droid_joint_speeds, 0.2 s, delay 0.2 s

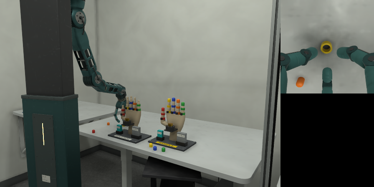R joints 14 15 63 22 -43 145, 511 -76 45, -1 0 -100, -98 -18 1, 39, tips 0 -28 153, 24 14 152, -24 14 153. Torso joints 790. Base. Camera -947 -744 459, 93 34 -14, 34 -94 0

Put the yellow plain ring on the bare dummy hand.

[0.00, 0.08, -0.33, 0.13, 0.22, -0.16, 0.74, 0.000, 0.000, 0.000, 0.000, 0.000, 0.000, 0.000, 0.000, 0.000, 0.000, 0.000, 0.000, 0.00]
